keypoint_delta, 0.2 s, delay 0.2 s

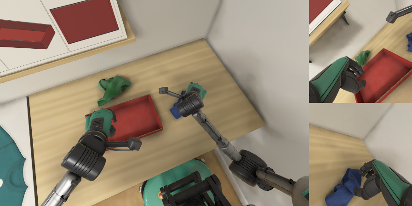R 154 597 271, 5 100 6, 46 -8 89, 44, tips 15 17 125, 21 76 126, 4 76 126, -13 76 122, -27 79 109. L -146 498 120, -1 100 8, 17 8 -98, 18, tips 15 -30 124, 21 -63 125, 4 -63 125, -13 -64 122, -28 -66 109. Base. Camera 676, 0 93 38, 100 0 0

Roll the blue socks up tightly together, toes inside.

R511520521472487468482510451t500500500m500500500r500499500l500500500 L500500500500500505501501496t501500500m501499500r500501500l500500500 B500500500
